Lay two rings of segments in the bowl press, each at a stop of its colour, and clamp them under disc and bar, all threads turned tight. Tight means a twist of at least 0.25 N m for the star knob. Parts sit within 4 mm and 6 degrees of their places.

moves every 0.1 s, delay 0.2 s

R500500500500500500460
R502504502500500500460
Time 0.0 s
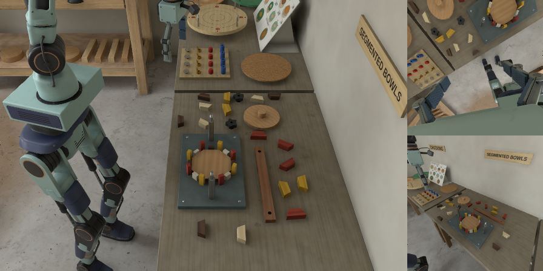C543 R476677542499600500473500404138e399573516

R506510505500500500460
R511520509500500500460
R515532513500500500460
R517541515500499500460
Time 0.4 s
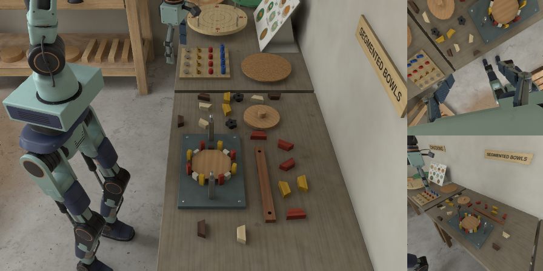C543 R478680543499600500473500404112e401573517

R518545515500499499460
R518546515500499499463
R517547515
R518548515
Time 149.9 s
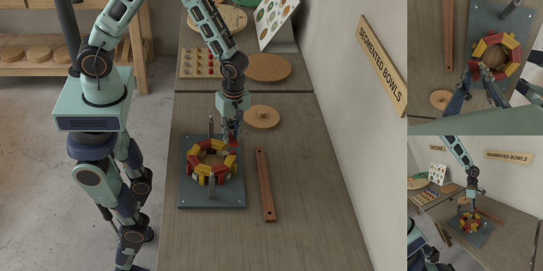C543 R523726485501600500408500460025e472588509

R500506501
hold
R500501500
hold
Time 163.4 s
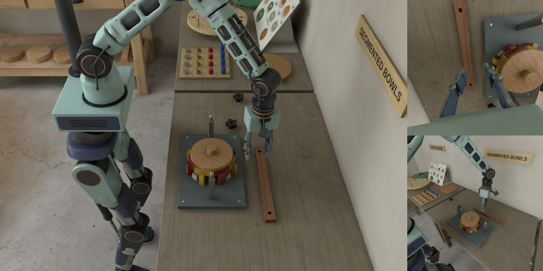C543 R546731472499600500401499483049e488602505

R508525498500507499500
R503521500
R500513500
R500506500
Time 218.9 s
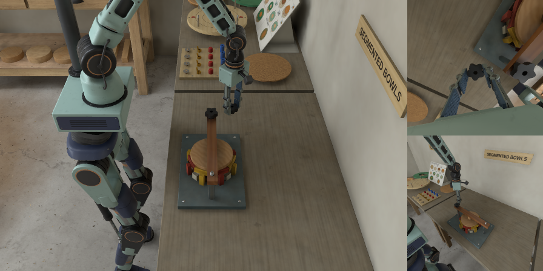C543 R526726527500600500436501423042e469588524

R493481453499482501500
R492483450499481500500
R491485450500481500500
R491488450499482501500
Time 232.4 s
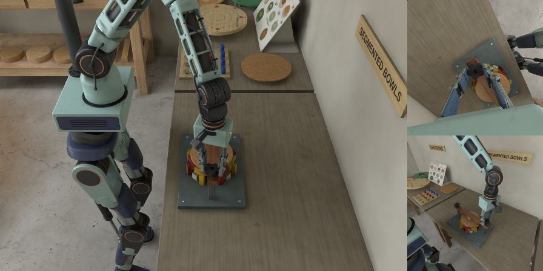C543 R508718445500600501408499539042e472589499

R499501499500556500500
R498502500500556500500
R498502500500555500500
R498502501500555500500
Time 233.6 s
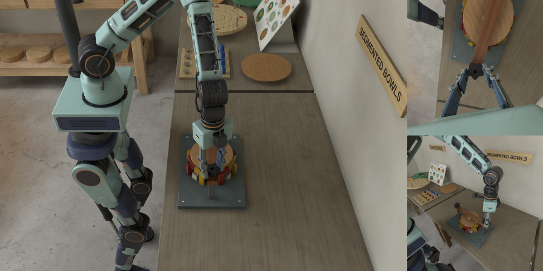C543 R508718444500600499587501549042e487603517

hold
hold
R500502503501499500516
hold
hold
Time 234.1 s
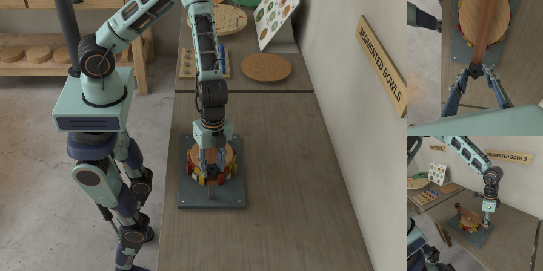C543 R507718444500600499589501545042e488604518

R500500500501500500500
hold
hold
R501500500500494500500
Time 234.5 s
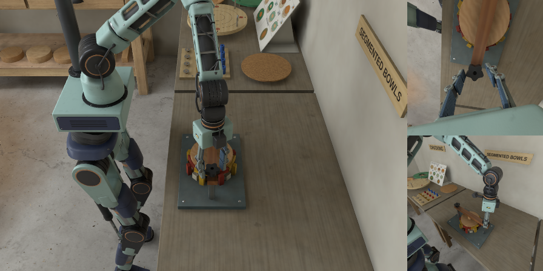C543 R508719445500600500589500546058e488604518

R502499499500484500500
R502498499500472500500
R501499499500460499500
R500499500500452499500
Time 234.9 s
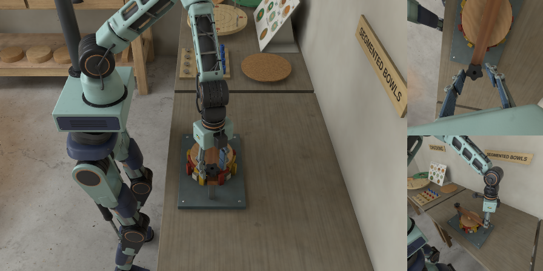C543 R508718445500600500584500555058e487603517

R499500500499448500500
R500500500499445500500e489488488
R500500500500445500500
R500499499500445500500
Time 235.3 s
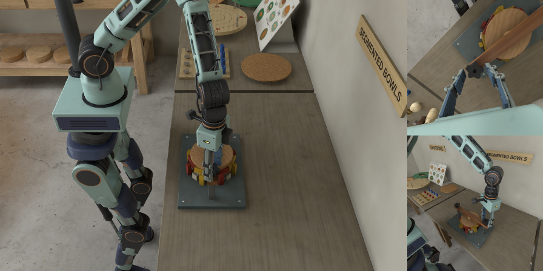C543 R508718445500600500530500595058e482597511

R500499499500445500500
R500500500500445499500
R500500500500446499500
R500499500499446500500
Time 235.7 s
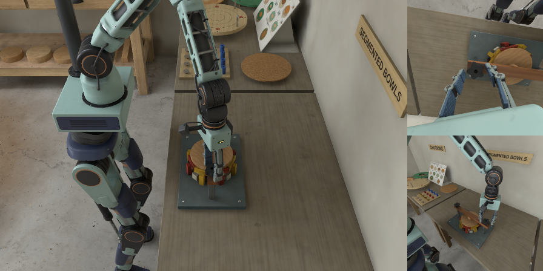C543 R508718444500600500450500587058e477592505

R500499500499446500500
R500500500500446500500
R500500499500445500500
R500500499500445500500
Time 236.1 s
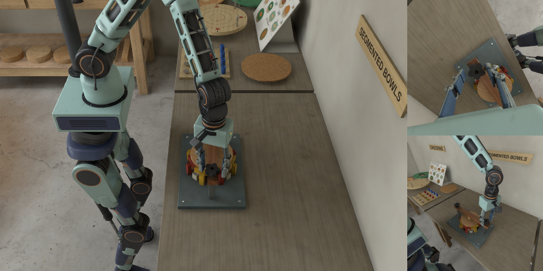C543 R508718445500600500403500523058e472588498

R500500500500444500500
R500500500499445500500
R500500500499447500500
R500499500500445500500
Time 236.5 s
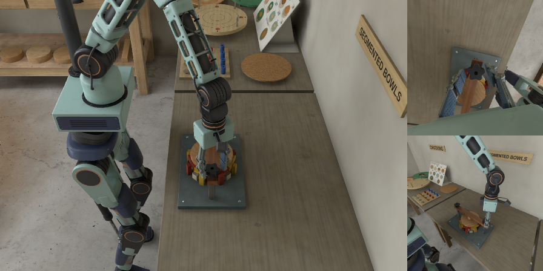C543 R508718444500600500418500443058e467586491

R500500500500445500500
R499500500500446500500
R499500500500445500500
R500500499499445500500
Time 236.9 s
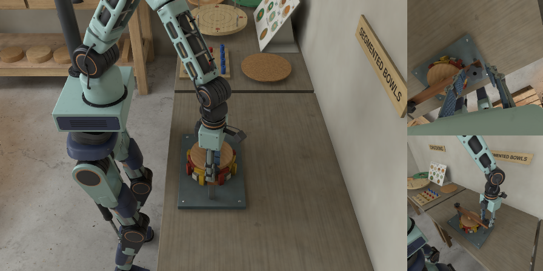C543 R508718444500600500485500401058e463585486

R501500499499445500500
R500500500500447500500
R500500500500449500500
R500500500500456500500
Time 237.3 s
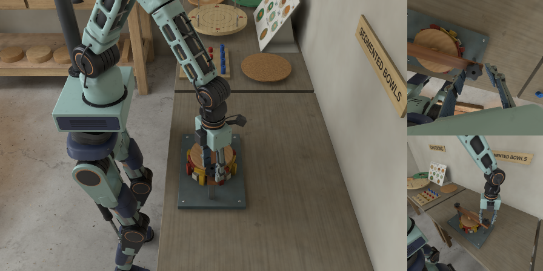C543 R508718444500600500563500422058e459584481

R500500500500466500500
R500500500500479500473
R500500500499491500500
hold
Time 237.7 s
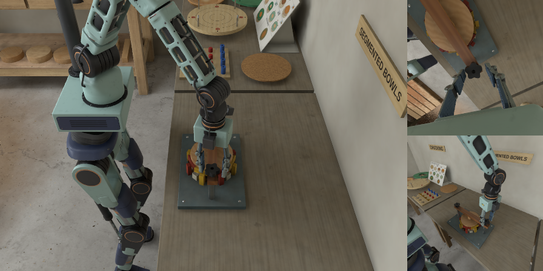C543 R508718444500600500597500477058e456585476

hold
hold
hold
R502500500500506500500
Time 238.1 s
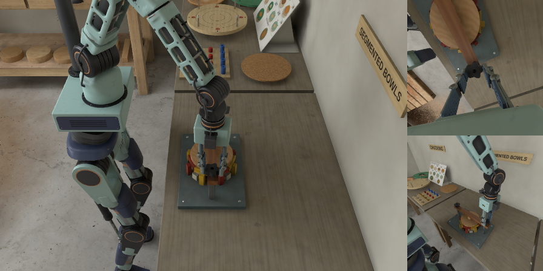C543 R508718445500600500599500485042e456585476

R502500500500514500500
R502500500500526499500
R502500499501539499500
R502500499501549499500e510500512
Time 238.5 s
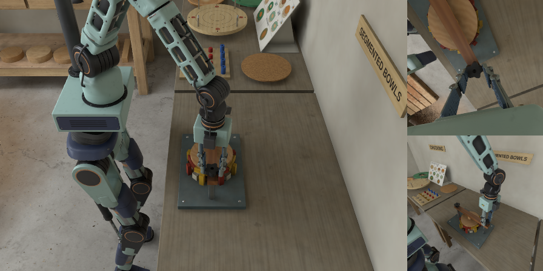C543 R508718445500600500597500476042e456585477

R502500499500554499500
R502500499500557500500
R502500499500558499500
R503500498500558499500
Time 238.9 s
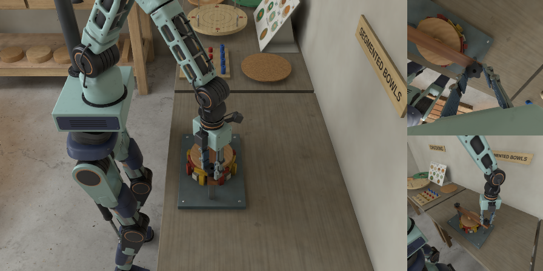C543 R507718445500600500562500422042e459584481

R503500498500558500500
R503500497500557499500
R502500497500557499500
R502500497500558499500
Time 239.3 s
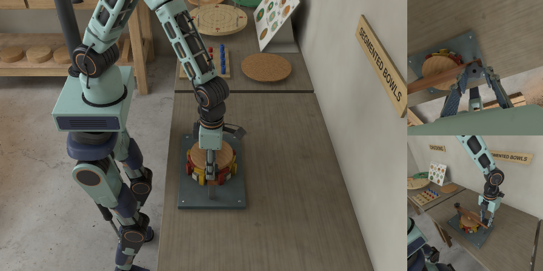C543 R507718445499600500482500402042e463585487

R502500497500558499500
R502500497500558499500
R501501497500558499500
R501501497500558499500
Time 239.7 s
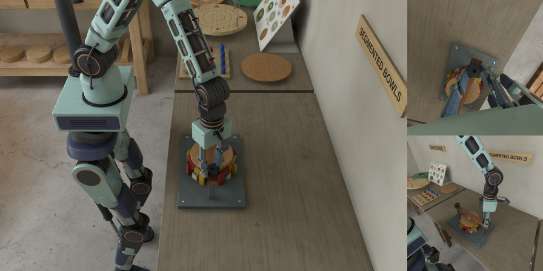C543 R507718446499600500415499448042e467586492

R500501497500558499500
R500501497500558500500e513508517
R499501497500557500500
R499501498499557500500
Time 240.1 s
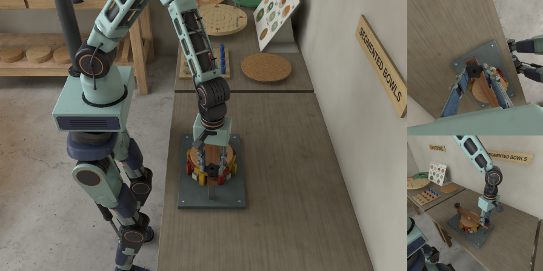C543 R507718446500600501405499530042e472588498

R499501498500558500500
R499501499500558501500
R499501499500557501500
R499501500500558501500
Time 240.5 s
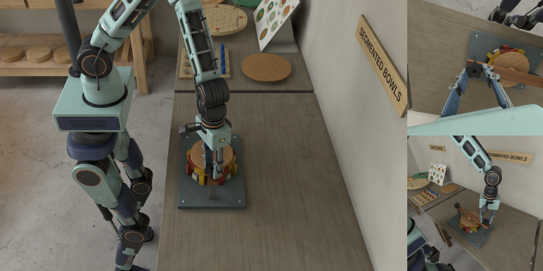C543 R508718445501600501459500591042e477592505

R499501500501558501500e518518520
R499502501501556501500
R499502501501552501500
R499502502501544501500
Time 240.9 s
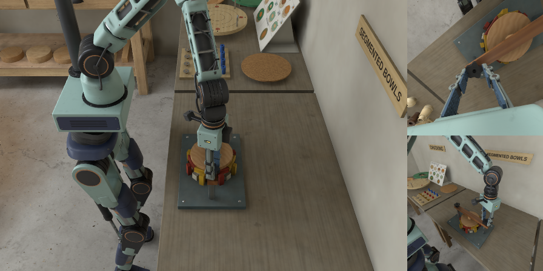C543 R508718445501600499550500586042e485600515

R500502502501533501500
R500502502502521500500
R500502502502510500500
hold
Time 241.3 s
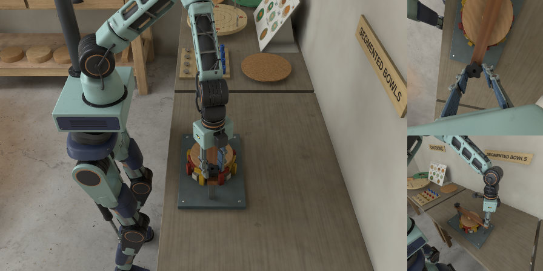C543 R508718444500600499589500546042e488604518

R500502503501501500500
hold
hold
R500502503501501500516
hold
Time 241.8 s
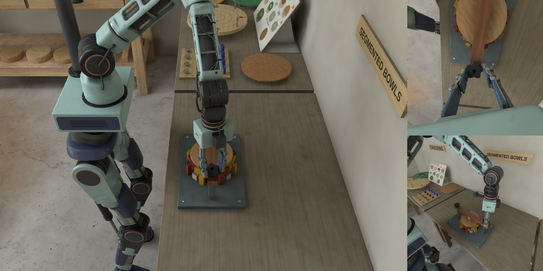C543 R508718444500600499591500541042e488604518

hold
hold
R500499499500494500500
R499498498500484500500
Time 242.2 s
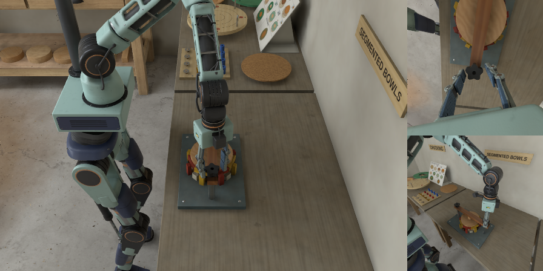C543 R508719445500600500591500541058e488604519

R498498498500473500500
R499499499500461500500
R500500500500452500500
R500500500500447500500
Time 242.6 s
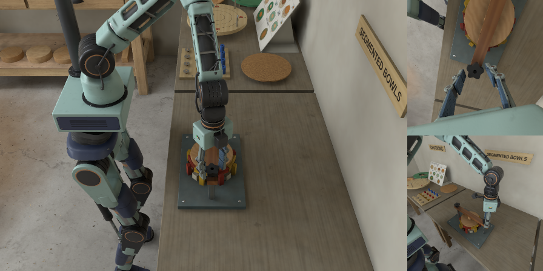C543 R508718444500600500579500561058e487602516

R500499500500446500500
R500499500500445499500
R500499500499445499500
R500500499499446500500
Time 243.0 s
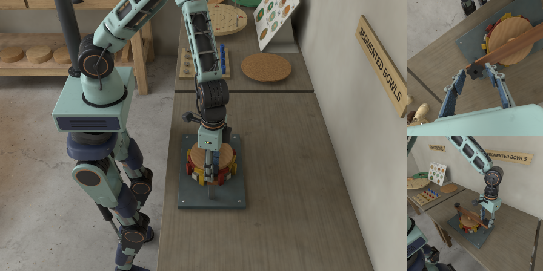C543 R507718444499600500516500599058e481596510

R501500500500446500500
R500500500500445500500
R500499500500445500500
R500499500500446500500
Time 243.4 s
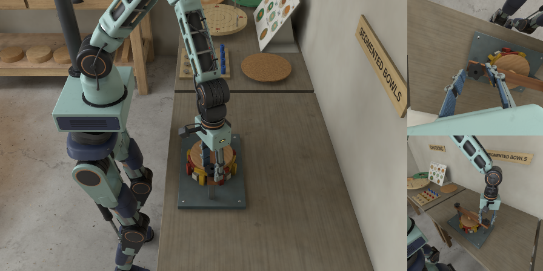C543 R508718444500600500430500571058e474590501

R500500499500446500500
R500500499500445500500e490495489
R500500500499445500500
R500500500500445500500
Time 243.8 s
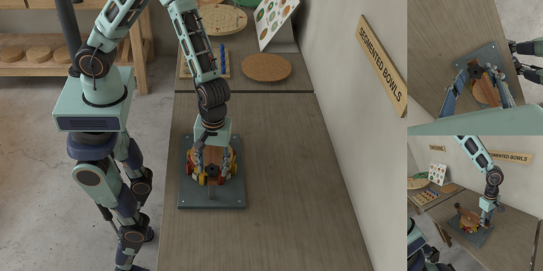C543 R508718444500600500400500508058e470588496

R499500500500445500500
R500500499500446500500
R500500500500445500500
R500500500500445500500
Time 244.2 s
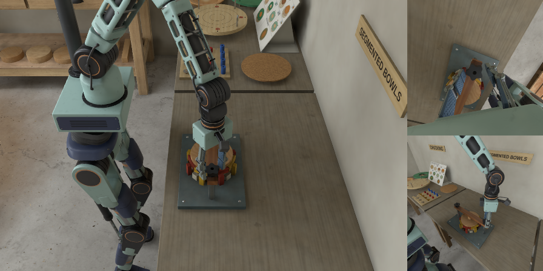C543 R507718444500600500426500432058e466586491

R500500500500445500500
R500500500499446500500
R500499500499445500500
R500499500500446500500
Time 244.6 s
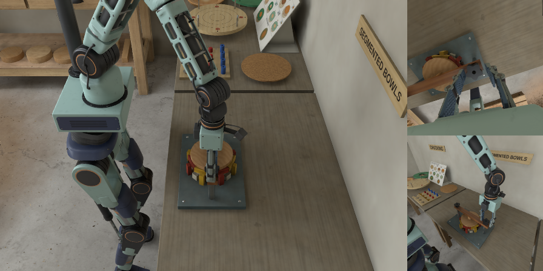C543 R508718444500600500501500400058e462585485

R500500500500446500500
R500501499500449500500
R500500500500456500500
R500500500500467500500
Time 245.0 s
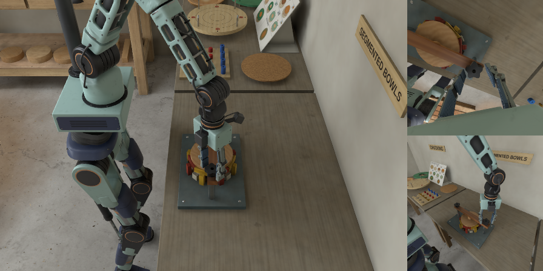C543 R508718444500600500573500432058e458584480

R500500500500478500473
R500500500500491500500
hold
hold
